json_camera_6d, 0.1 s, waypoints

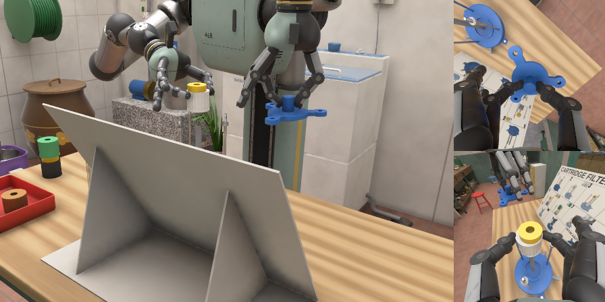R -62 -121 873, 56 60 -57, -79 20 -57, 38, tips 0 -29 144, 23 77 145, 0 27 146, -23 87 141. L 108 -92 758, -1 93 36, 99 5 -9, 15, tips 0 18 144, 23 -77 145, 0 -15 146, -23 -81 144. Camera 438, 2 -94 -35
{"right": {"position": [-0.062, -0.121, 0.873], "rotation": [0.227, -0.775, -0.589, -0.795, 0.202, -0.573], "gripper": 0.038, "thumb": [0.000, -0.029, 0.144], "index": [0.023, 0.077, 0.145], "middle": [0.000, 0.027, 0.146], "ring": [-0.023, 0.087, 0.141]}, "left": {"position": [0.108, -0.092, 0.758], "rotation": [0.106, -0.357, 0.928, 0.994, 0.050, -0.094], "gripper": 0.015, "thumb": [0.000, 0.018, 0.144], "index": [0.023, -0.077, 0.145], "middle": [0.000, -0.015, 0.146], "ring": [-0.023, -0.081, 0.144]}}

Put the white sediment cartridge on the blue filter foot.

{"right": {"position": [-0.063, -0.101, 0.881], "rotation": [0.228, -0.772, -0.593, -0.807, 0.190, -0.559], "gripper": 0.024, "thumb": [0.000, -0.013, 0.140], "index": [0.023, 0.077, 0.145], "middle": [0.000, 0.002, 0.137], "ring": [-0.023, 0.087, 0.141]}, "left": {"position": [0.107, -0.093, 0.758], "rotation": [0.111, -0.353, 0.929, 0.994, 0.059, -0.097], "gripper": 0.001, "thumb": [0.000, 0.001, 0.137], "index": [0.023, -0.078, 0.145], "middle": [0.000, 0.016, 0.129], "ring": [-0.023, -0.080, 0.145]}}
